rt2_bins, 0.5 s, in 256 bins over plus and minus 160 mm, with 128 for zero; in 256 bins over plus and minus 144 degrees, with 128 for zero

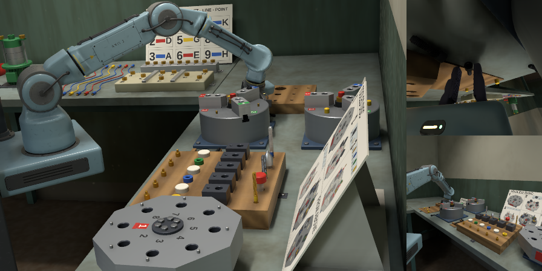R 710 -25 21, -6 32 -94, -98 -19 -1, 24. Base. Camera -166 -1643 622, 37 86 -35, 90 -43 -9

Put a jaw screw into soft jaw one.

0 130 130 122 128 128 128 190 128 128 128
